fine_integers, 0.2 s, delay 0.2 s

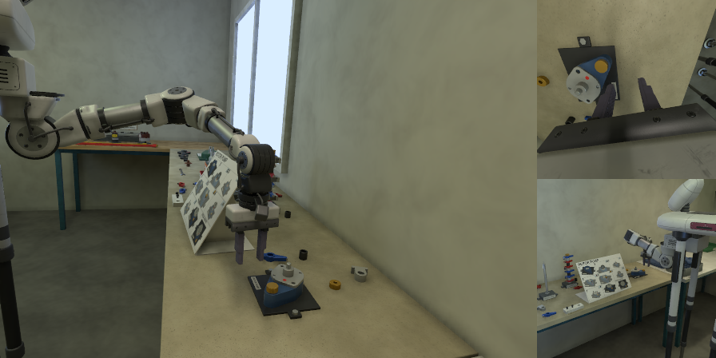R 652 -394 122, 0 0 -100, -100 6 0, 40. Base. Camera 329 -983 456, 51 83 -22, 86 -50 7
65246,-39384,12171,21511,-22877,0,4032,0,0,0

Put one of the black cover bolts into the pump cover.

63964,-34782,11953,21698,-22699,-22,4032,-38,-2,0
